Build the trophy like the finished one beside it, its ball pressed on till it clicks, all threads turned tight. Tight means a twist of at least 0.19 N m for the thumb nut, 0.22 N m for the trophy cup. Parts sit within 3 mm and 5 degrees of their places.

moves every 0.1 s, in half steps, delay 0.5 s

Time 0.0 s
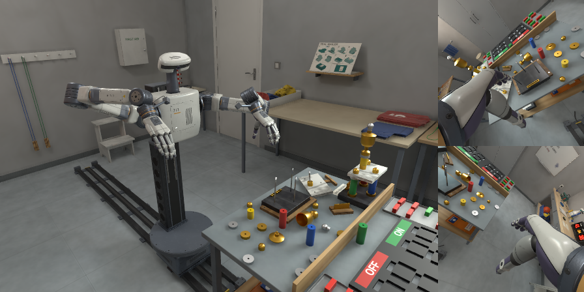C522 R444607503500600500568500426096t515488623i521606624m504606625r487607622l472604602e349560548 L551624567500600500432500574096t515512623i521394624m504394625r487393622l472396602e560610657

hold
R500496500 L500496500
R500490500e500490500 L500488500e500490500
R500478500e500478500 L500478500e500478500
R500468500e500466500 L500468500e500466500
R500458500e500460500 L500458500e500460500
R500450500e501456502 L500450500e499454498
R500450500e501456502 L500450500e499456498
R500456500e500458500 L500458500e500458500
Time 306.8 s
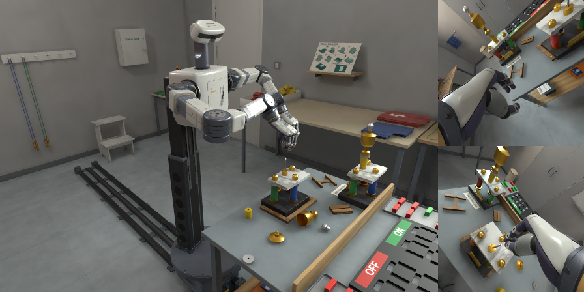C522 R570622533499600500591501458000t515542624i523550626m507550625r490540564l479539558e496576478 L594642618500600500433500574035t515478624i524428625m506428626r490460566l479461560e565568714

R420588453500492500500i499507498e386518489
R421592455500492500500i499502499r500500501e395514498
R424596456500492500500e405510503
R437596462500494500500
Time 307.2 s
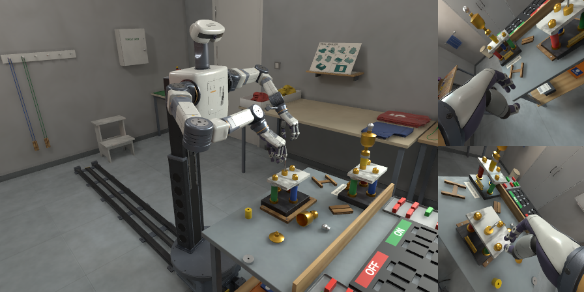C522 R558631526500600500592500462008t515534625i524555627m507559625r491540564l479539558e478580471 L594642618500600500433500574035t515478624i524428625m506428626r490460566l479461560e565569715

R453590469500494500500
R471574482
R486552492
R497526499
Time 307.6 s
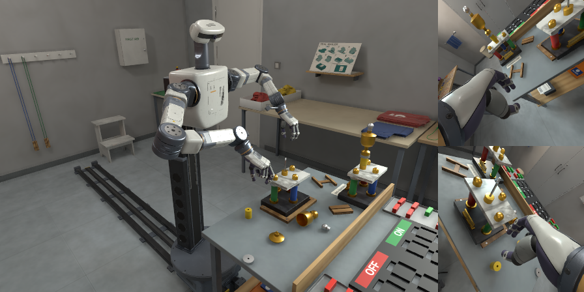C522 R539652514500600500595500468041t515519624i524575625m507575625r490540566l479539559e454584468 L594642618500600500433500574035t515478624i524428625m506428626r490460566l479461560e565568715

hold
hold
hold
hold
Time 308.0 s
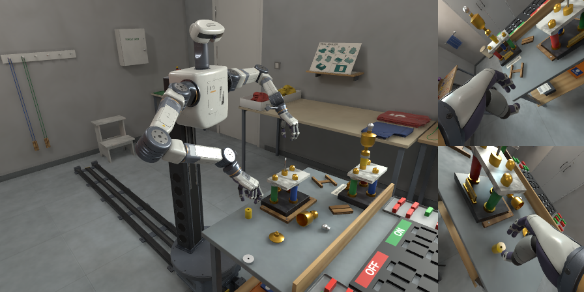C522 R528671508500600500596500472041t515519624i523575625m507575625r490540566l479539559e443588470 L594642618500600500433500574035t515478624i524428625m506428626r490460566l479461560e565568714

hold
R502500499
hold
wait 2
R499518498
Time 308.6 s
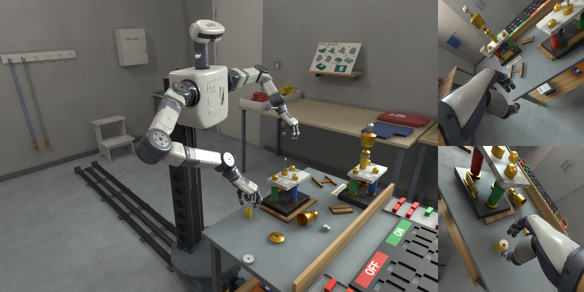C522 R528674507500600500596500472041t515519624i523575625m507575625r490540566l479539559e443589470 L594642618500600500433500574035t515478624i524428625m506428626r490460566l479461560e565568714

R499538498
R497546499
R500538500497500499500t500506500i500495500m500495500e514516504
R500524500
R500512500i500495500
